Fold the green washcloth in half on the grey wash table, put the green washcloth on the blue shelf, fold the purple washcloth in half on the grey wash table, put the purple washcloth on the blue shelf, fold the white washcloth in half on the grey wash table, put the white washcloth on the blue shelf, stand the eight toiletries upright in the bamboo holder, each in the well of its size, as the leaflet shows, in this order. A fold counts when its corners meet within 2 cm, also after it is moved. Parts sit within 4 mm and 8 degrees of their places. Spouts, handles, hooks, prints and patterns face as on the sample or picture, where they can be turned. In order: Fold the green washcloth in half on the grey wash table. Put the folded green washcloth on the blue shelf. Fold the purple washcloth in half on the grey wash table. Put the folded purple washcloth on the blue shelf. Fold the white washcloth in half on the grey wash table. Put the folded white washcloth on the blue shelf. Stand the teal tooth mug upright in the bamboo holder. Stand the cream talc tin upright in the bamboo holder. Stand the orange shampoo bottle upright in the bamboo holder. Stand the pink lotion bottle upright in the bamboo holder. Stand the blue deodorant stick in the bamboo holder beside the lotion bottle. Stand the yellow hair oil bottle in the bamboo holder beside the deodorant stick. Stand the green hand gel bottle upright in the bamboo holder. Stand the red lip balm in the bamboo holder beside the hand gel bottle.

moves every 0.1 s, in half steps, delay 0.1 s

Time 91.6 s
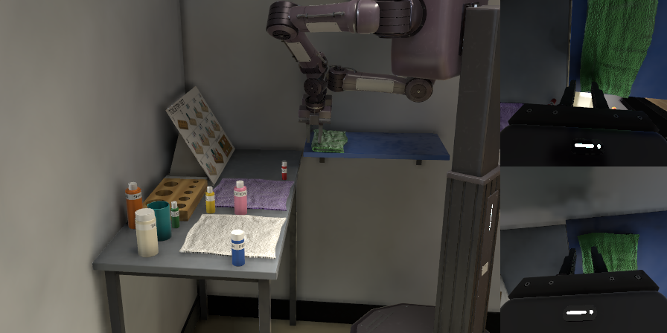C518 R559633783500598521599504485028e645588743 L552633736500598521599503485035e523522667

R505464491500500504500 L502464492500500504500
R505474496 L503474495500500504500
R501486498 L502486497
R501496498502500501500
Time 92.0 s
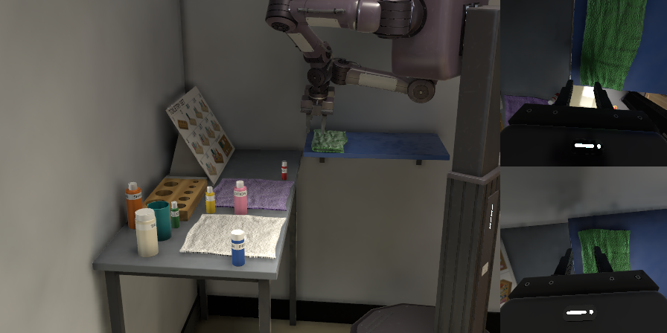C518 R560625781497598521599507485040e647588743 L553625734496598522599507485039e522516666

hold
R503498499
hold
hold
R513506498499500497496
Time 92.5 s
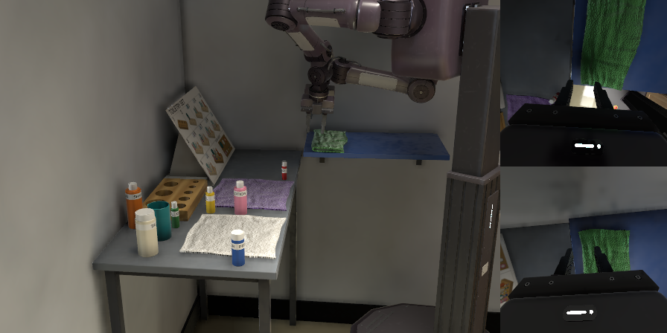C518 R560624781496597522599507485040e647588743 L553624734496598522599507485039e522516666

R525516496499500497490
R540528495498500495500
R549534495499500493485
R549536495499500493500
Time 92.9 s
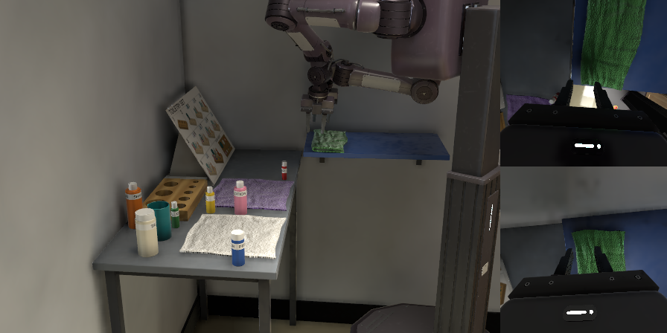C518 R565628781499598521599504485040e651589742 L553625734496598522599507485039e522516666

R541536496498500495500
R527530497
R514522499
R507518499
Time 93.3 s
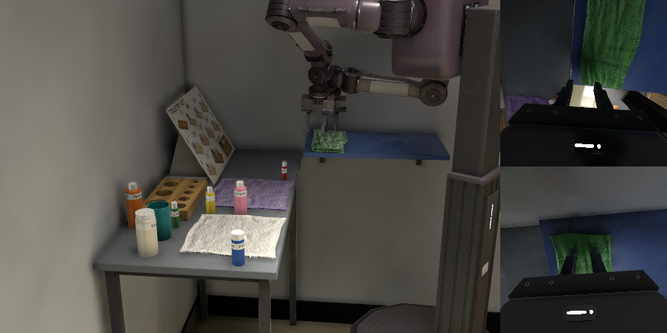C518 R573636780503598521599500485025e657591741 L553624734496598522599507485039e522516666

R505516498
R504512498
R504508498
hold
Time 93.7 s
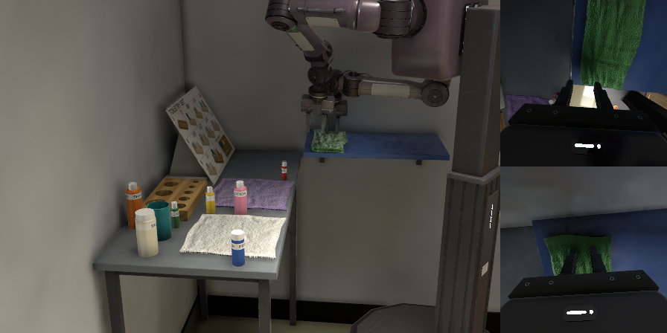C518 R574640780503598521599500485025e659592740 L553625734496598522599507485039e522516666

hold
R500500500
R498500499
R494500499
R489500499
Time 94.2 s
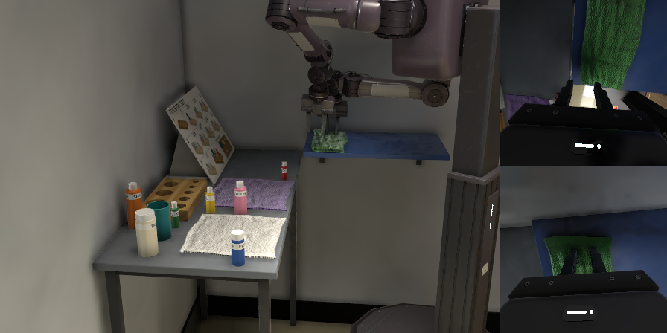C518 R574640780503598521599500485025e658591740 L553624734496598522599507485039e522516666

R487500499
R487500499
R488500498
R489500499
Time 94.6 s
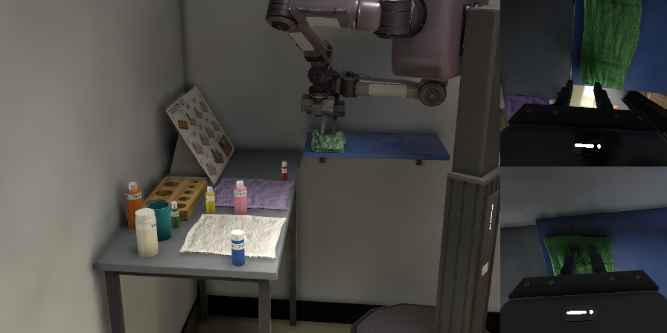C518 R571640780503598521599500485025e655591740 L553625734496598522599507485039e522516666

R491500500
R494500499
hold
hold
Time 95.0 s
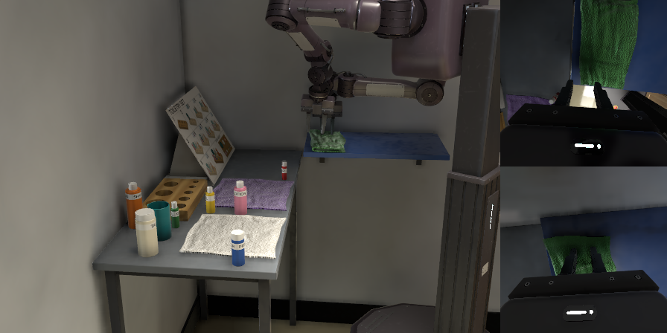C518 R569640780503598521599500485025e654591741 L553624734496598522599507485039e522516666

hold
R503500499
R505500498
R510500499
R515500497
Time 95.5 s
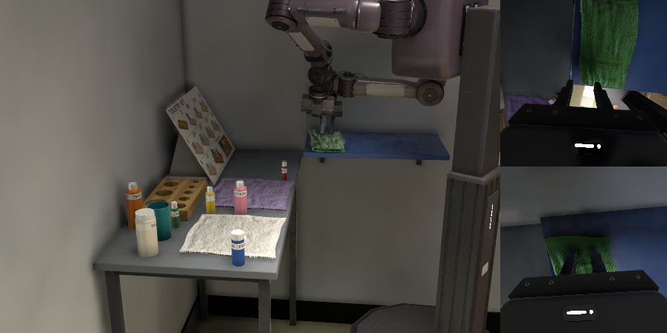C518 R570640780503598521599500485025e654591740 L553625734496598522599507485039e522516666

R520500497
R520500497
R520500497
R517500498
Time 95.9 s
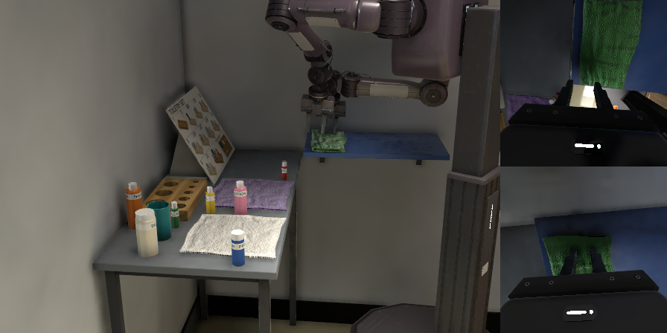C518 R573640780502598521599501485025e657591740 L553624734496598522599507485039e522516666

R514500499
R513500498
R506498497498500499500
R503494495496500500500
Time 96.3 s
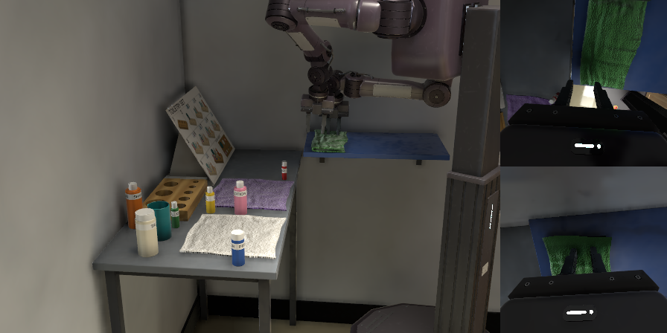C518 R576640780503598520599500485025e660592739 L553624734496598522599507485039e522516666

R501490494490500501500
R501486494485500503500
R499490493485500503500
R498498495488500500500
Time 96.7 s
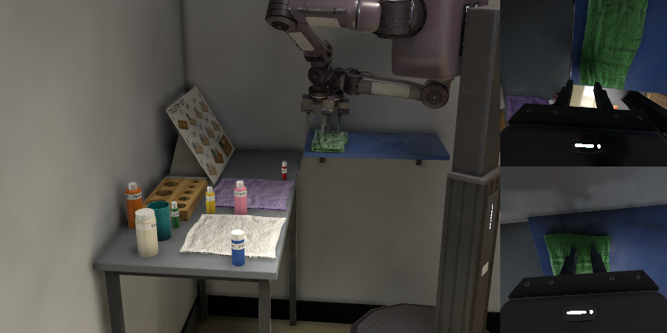C518 R575638778501599510599500485025e657592735 L553624734496598522599507485039e522516666

R497506498490500501500
R493508501492500502500
R494510499495500502500
R497506498495500502500
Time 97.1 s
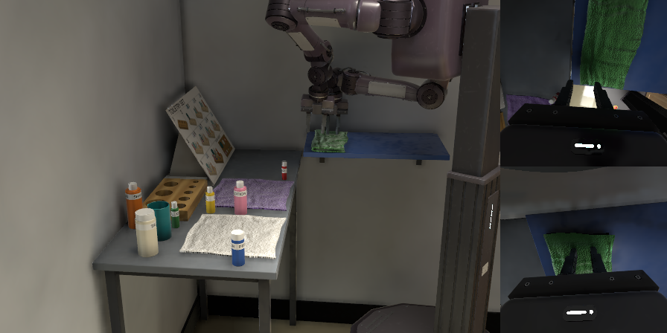C518 R574639778501600504599500485025e654592733 L553624734496598522599507485039e522516666

R500502500497500501500
hold
R501500498
hold
hold
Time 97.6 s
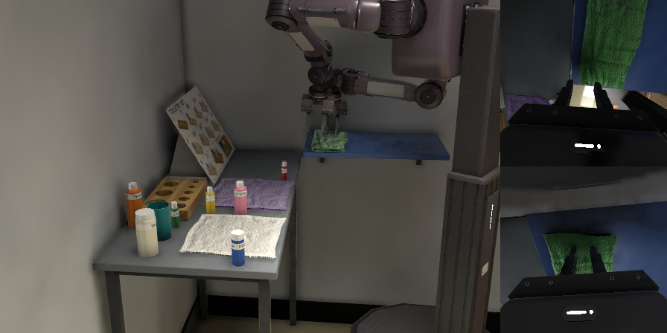C518 R574640778500600503599500485025e652592732 L553624734496598522599507485039e522516666

R498500499
R496500500
R493500501
R493500501
R493500501
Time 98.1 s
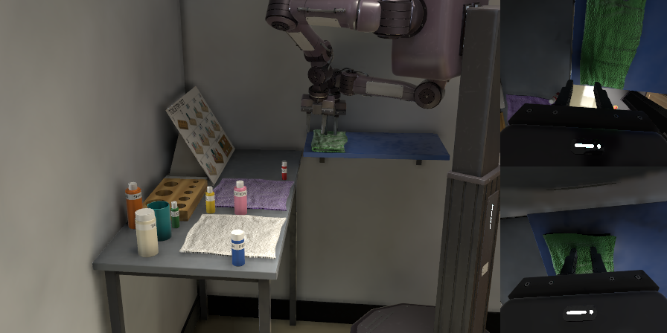C518 R572640779500600503599500485025e651592732 L553624734496598522599507485039e522516666

R493500501
R493498501
R496498500
R498500499
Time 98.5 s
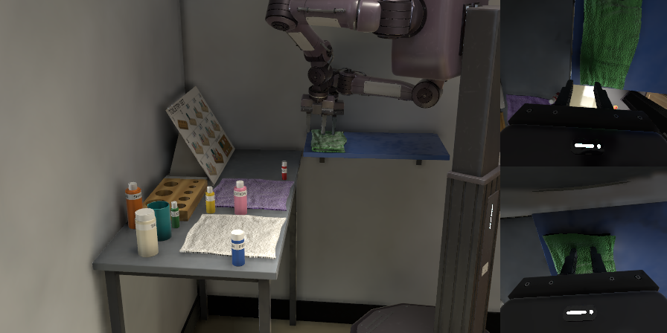C518 R571640779500600503599500485025e649591733 L553625734496598522599507485039e522516666

hold
hold
R503492499502500501500
R503486499503500499505
R503482499505500498500
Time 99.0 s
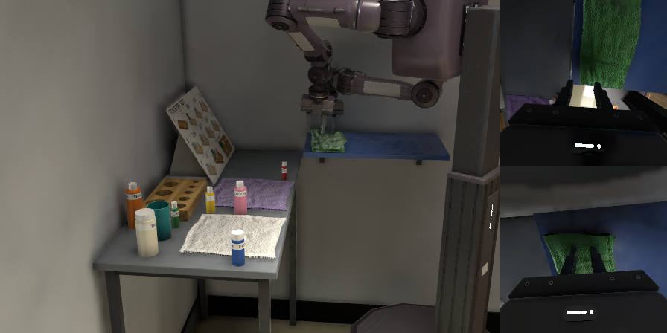C518 R570639779500600503599500485025e650591733 L553624734496598522599507485039e522516666

R504480500509500500512
R512488502512500500500
R519496506513500501522
R527498513515500502500
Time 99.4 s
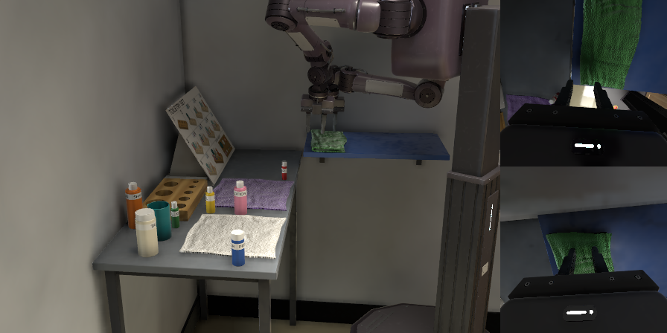C518 R571636779501600509599500485037e653592736 L553625734496598522599507485039e522516666

R532498516517500503508
R532498516517500503500
R529500514515500502500
R520502509511500501500
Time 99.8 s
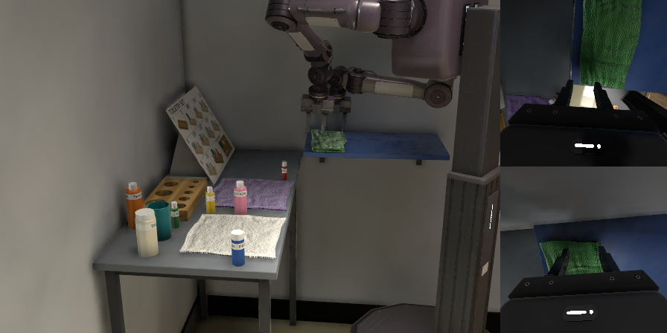C518 R578636783499597523599504486055e665592740 L553624734496598522599507485039e522516666

R511504504
R504508500502500501500
R503514499
R503516499
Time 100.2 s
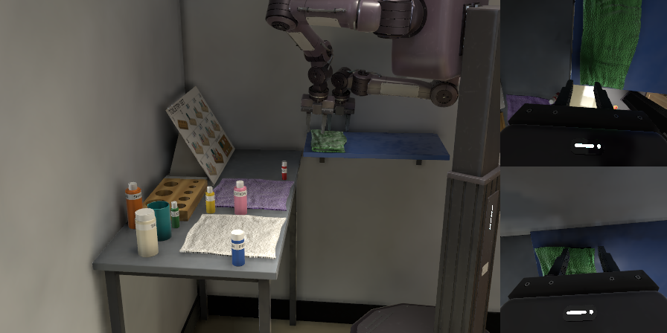C518 R580638784498596526599505486055e667592740 L553624734496598522599507485039e522516666

R503512499
R501506498
hold
hold
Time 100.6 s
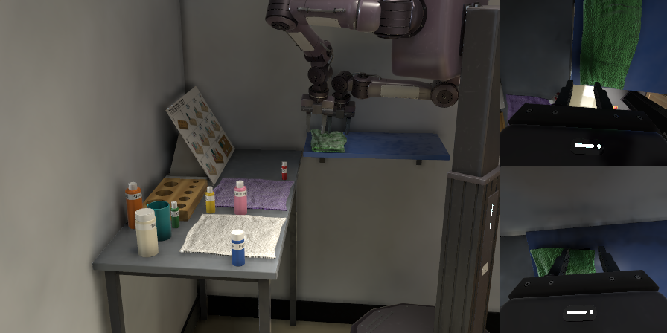C518 R581640784498596527599506486055e667592740 L553624734496598522599507485039e522516666

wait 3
R501500498
hold
hold
R498500499
R498500499500500500495
R498500499
R497500498500500500490
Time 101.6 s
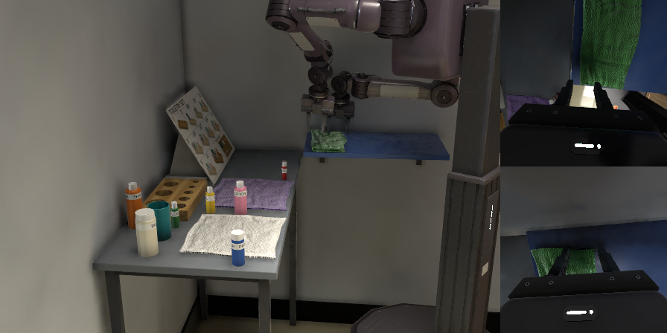C518 R580640784498596526599506486055e666592740 L553624734496598522599507485039e522516666

R496498500501500503500
R496498500501500503491
R497500501
R498500499500500500497
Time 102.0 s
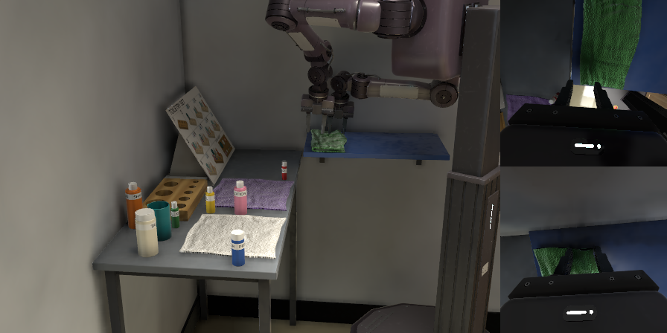C518 R579640785497596527599507486041e666592740 L553625734496598522599507485039e522516666

R498500499
R498500499
hold
hold
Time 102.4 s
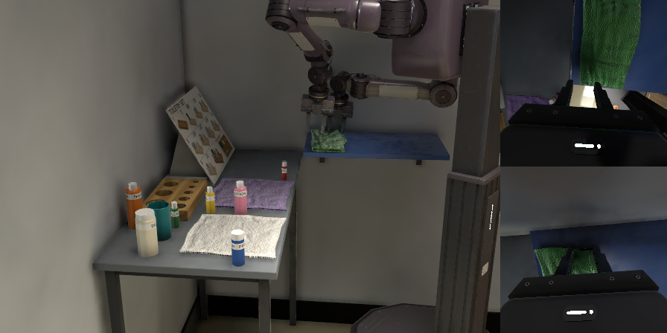C518 R578640785497596527599507486038e665592740 L553624734496598522599507485039e522516666

hold
R501498498
hold
R503496499
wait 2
R501498498
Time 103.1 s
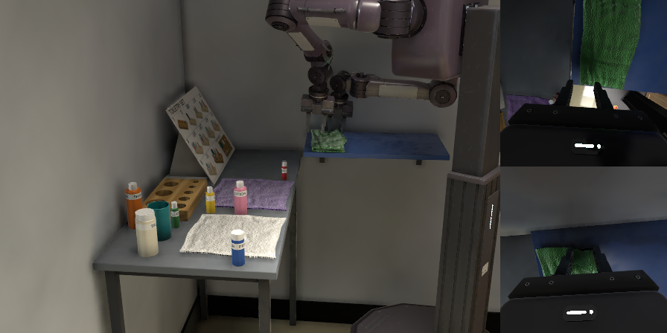C518 R578640785497596527599507486038e665592740 L553624734496598522599507485039e522516666

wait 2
R503498499502500501492
R507498499502500501490
R508498498500500500490
R509498496
R509498496500500500490
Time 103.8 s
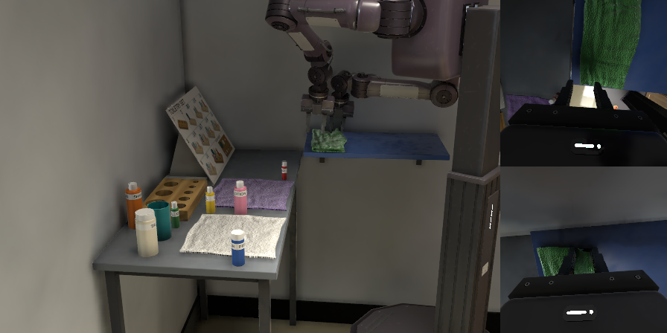C518 R579639785497596527599507486028e667592740 L553624734496598522599507485039e522516666

R508498498500500500490
R508498498500500500490
R508498498500500500490
R510498499500500500491
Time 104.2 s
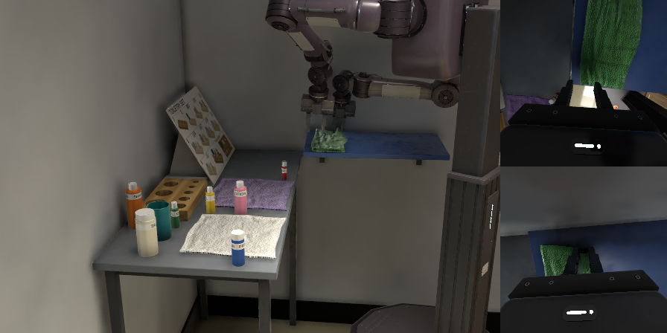C518 R581639784497596527599507486018e668592739 L553624734496598522599507485039e522516666

R513498498500500500491
R508500498500500500491
R504500498500500500494
R501500498500500500494
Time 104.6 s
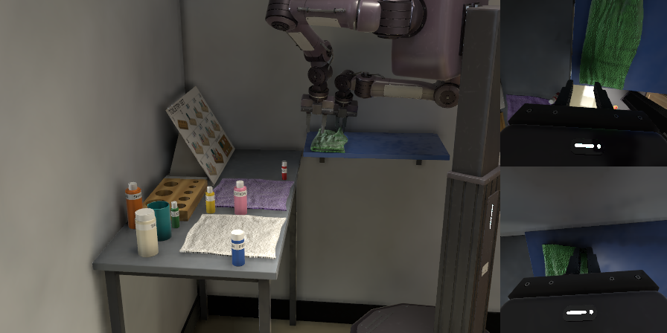C518 R582639784497596527599507486012e669592739 L553624734496598522599507485039e522516666

R501500498500500500495
R501500498500500500495
R503500499500500500495
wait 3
R499498497
R497496498
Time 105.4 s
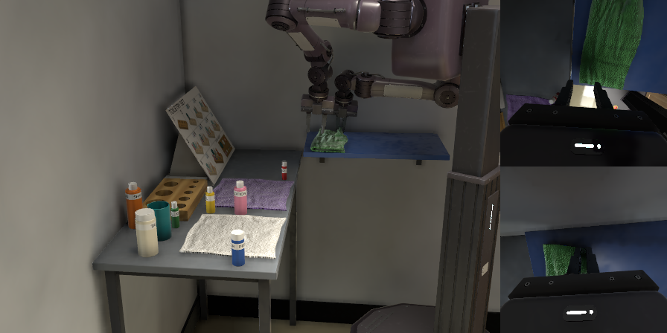C518 R582639784497596527599507486009e669592739 L553625734496598522599507485039e522516666

R491494500
R485492498
R482492499
R481490501
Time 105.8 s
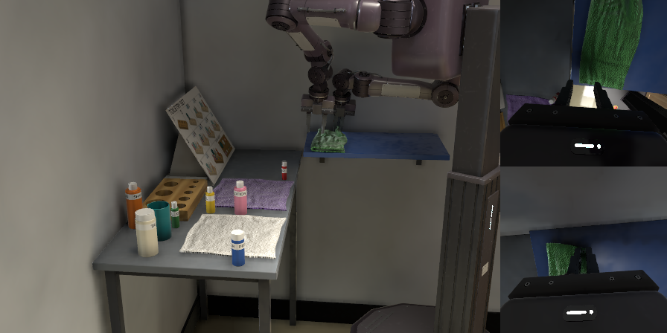C518 R579638784497596527599507486009e666592740 L553625734496598522599507485039e522516666

R482488499
R485490498
R491494500
R494494499
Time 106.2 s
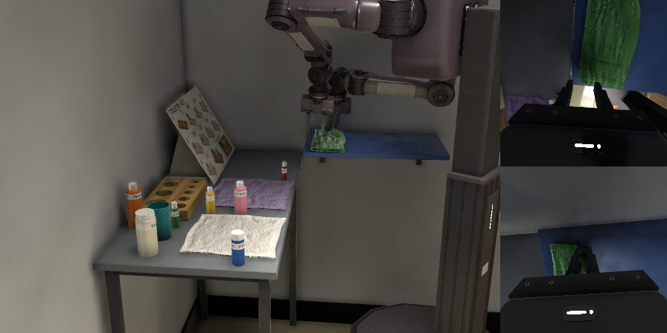C518 R576636784497596527599507486009e663592741 L553624734496598522599507485039e522516666

hold
hold
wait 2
R505500498
R510502499
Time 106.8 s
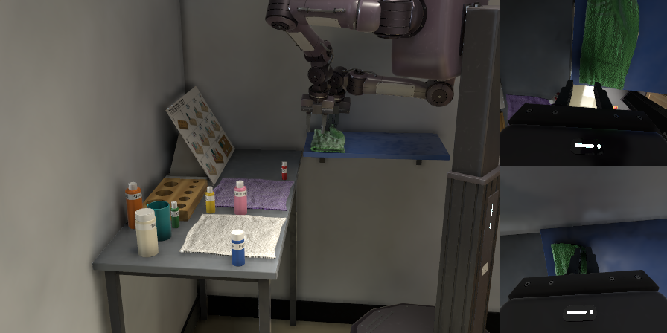C518 R576636784497596527599507486009e663592741 L553624734496598522599507485039e522516666

R514506499
R517508498
R523508497
R524510498
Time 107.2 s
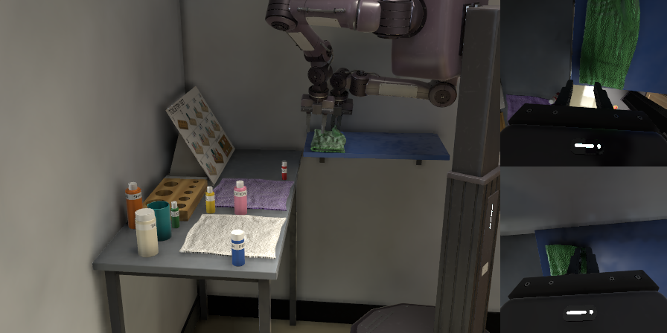C518 R578637784497596527599507486009e665592740 L553624734496598522599507485039e522516666

R522510498
R520508497
R517506498
R513506498
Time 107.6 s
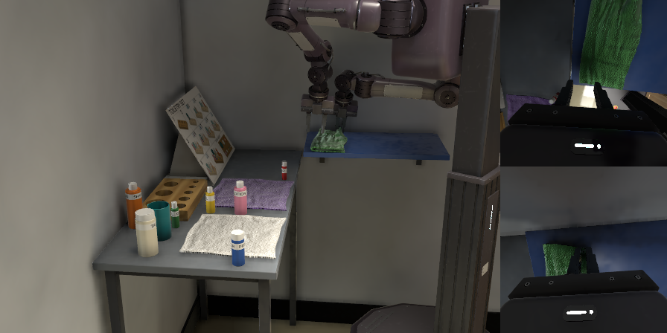C518 R583639784496596527599508486009e670592738 L553624734496598522599507485039e522516666

R508506498
hold
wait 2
R503504499499500497510
R500504500
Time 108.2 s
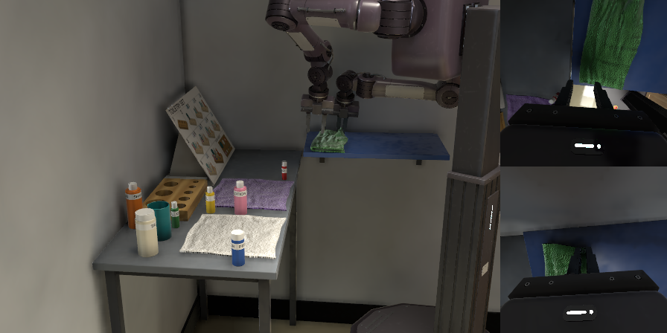C518 R583639784496596527599508486009e671592738 L553625734496598522599507485039e522516666

R498504499
R497504498500500500515
R496506500
R496502500500500500507
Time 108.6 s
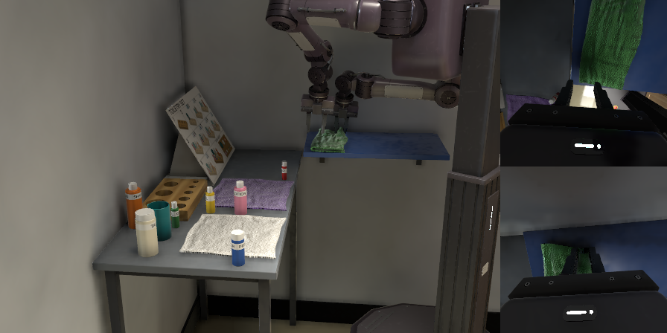C518 R583640784496596527599508486024e670592738 L553625734496598522599507485039e522516666

R496500500
R496500500500500500505
R494500499
R494500499500500500505
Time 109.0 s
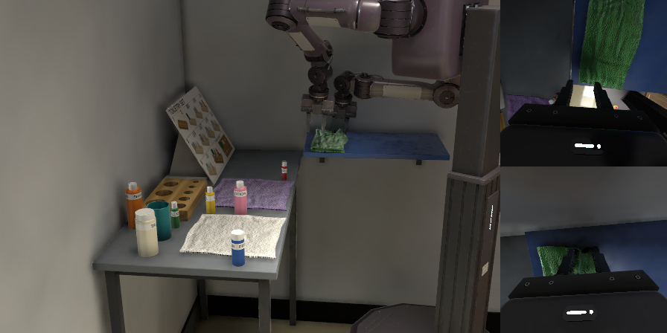C518 R581640784496596527599508486034e668592739 L553624734496598522599507485039e522516666

R496500500
R496500500
hold
hold
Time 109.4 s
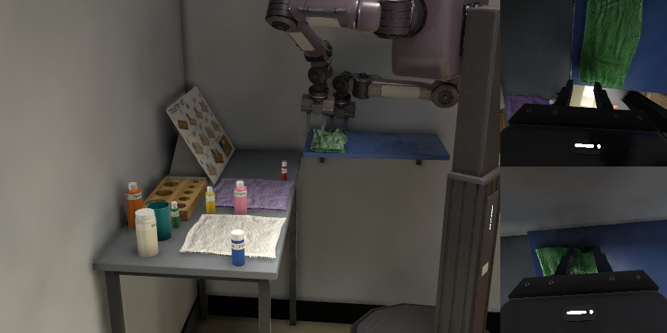C518 R580640784496596527599508486039e667592739 L553624734496598522599507485039e522516666

hold
R501498498501500498497
R500498500500500496492
R498500499
R497500498498500495490
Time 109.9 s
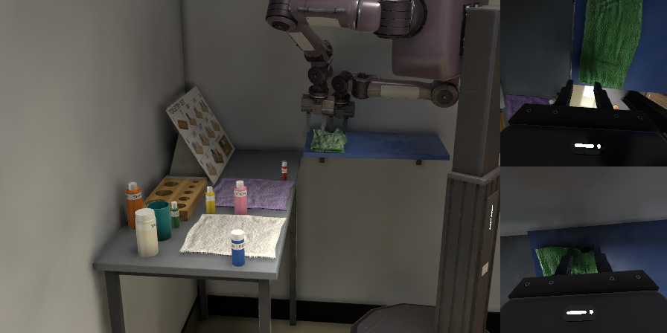C518 R580640784498596527599506486039e666592740 L553624734496598522599507485039e522516666

R497498498499500493500
R497498498498500495495
R497500501500500496500
R497500501499500497496
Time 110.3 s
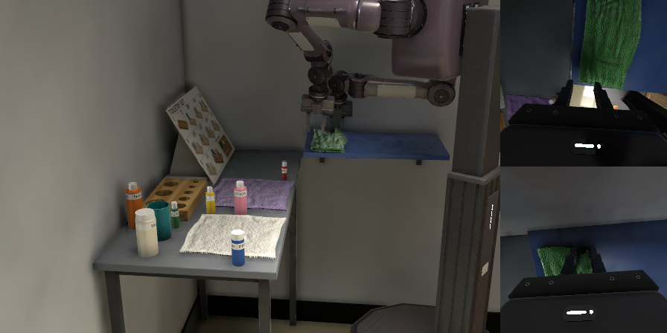C518 R579640784502597526599502486024e664591741 L553624734496598522599507485039e522516666

R497500501499500497500
R497500501499500497497
R497500501
R498500499501500498497
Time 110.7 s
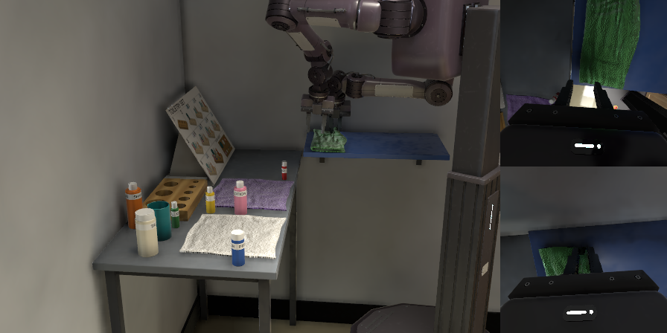C518 R578640785504597525599500486017e662591742 L553624734496598522599507485039e522516666

R498500499
R500500500501500498500
hold
hold
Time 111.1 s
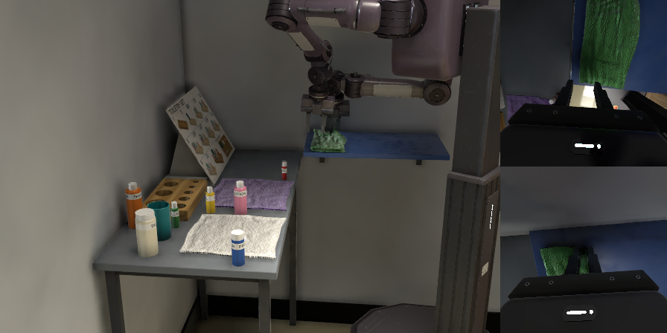C518 R577640785505597526599499486014e661591743 L553624734496598522599507485039e522516666

R497502501500500500493
R493500501500500500493
R496500500500500500495
R498502499500500500495
